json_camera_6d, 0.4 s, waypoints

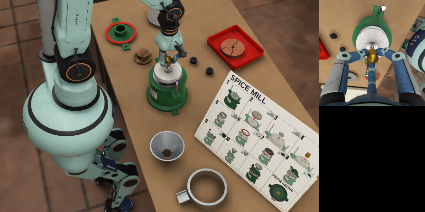R 32 -167 1427, -1 57 82, -100 0 -1, 20, tips 0 -18 146, 16 9 147, -16 9 146. Base. Camera 1275, 0 -58 -82
{"arm": {"position": [0.032, -0.167, 1.427], "rotation": [0.006, 0.821, -0.572, -1.000, 0.002, -0.008], "gripper": 0.020, "thumb": [0.000, -0.018, 0.146], "index": [0.016, 0.009, 0.147], "middle": [-0.016, 0.009, 0.146]}, "base": [0.000, 0.000, 0.000]}

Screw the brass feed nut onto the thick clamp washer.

{"arm": {"position": [0.032, -0.165, 1.429], "rotation": [0.029, 0.815, -0.579, -1.000, 0.020, -0.022], "gripper": 0.006, "thumb": [0.000, -0.001, 0.137], "index": [-0.008, -0.005, 0.131], "middle": [0.007, -0.002, 0.132]}, "base": [0.000, 0.000, 0.000]}
